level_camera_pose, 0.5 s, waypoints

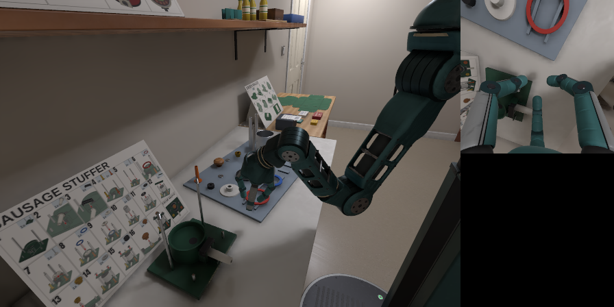R 43 442 524, -17 98 10, 71 19 -68, 39, tips 0 -28 153, 24 14 152, -24 14 153. Base. Camera 1414, -2 47 88, 100 5 0
R511610381483598510571519432039t500500500i500500500m500500500 B500500500

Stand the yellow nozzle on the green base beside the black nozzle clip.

R542609418492599509546511412040
